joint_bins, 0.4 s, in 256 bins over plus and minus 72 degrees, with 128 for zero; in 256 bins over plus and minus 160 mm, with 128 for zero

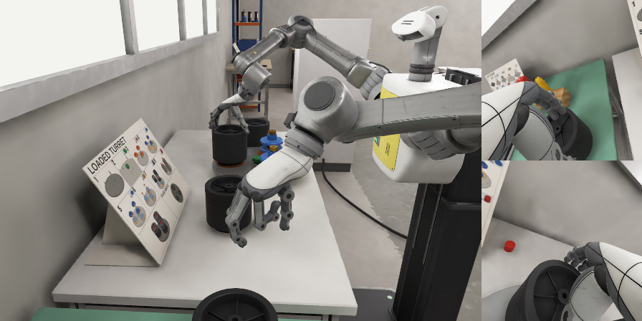R joints 114 59 -108 103 -104 69 -84, 637 -191 180, 1 -1 -100, 90 -44 2, 104, tips 7 -24 127, 26 125 127, 6 126 128, -12 125 125. L joints 43 118 -46 129 73 -60 76, 502 550 235, 0 0 -100, -84 -54 0, 71, tips 12 -8 134, 26 -94 135, 7 -94 136, -11 -44 71. Torso joints 674. Base. Camera 503 1058 568, 6 -92 -38, -100 -7 0

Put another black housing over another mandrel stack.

131 124 133 123 134 130 119 254 127 120 120 128 137 120 128 136 121 128 138 119 128 128 128 128 128 128 128 174 128 128 128 128 128 128 128 128 128 128 128 128 128 128 128 128
